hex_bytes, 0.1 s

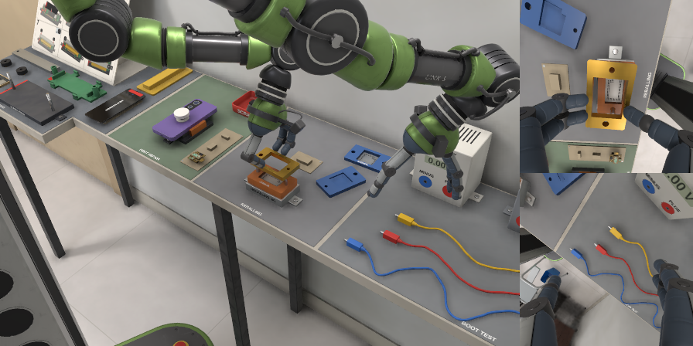R 228 673 727, -13 99 -5, 98 14 10, 126, tips 0 -75 146, 12 74 147, -12 74 147. L -28 734 906, 1 100 1, -67 1 -74, 43, tips 0 30 129, 12 -30 131, -12 -30 131. Base. Camera 807, -4 65 76, 100 7 0

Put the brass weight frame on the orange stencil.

7FF80880480080080000080080080080080080080080080080080680D8087F77F2C6E800800800800800800800800800800800800
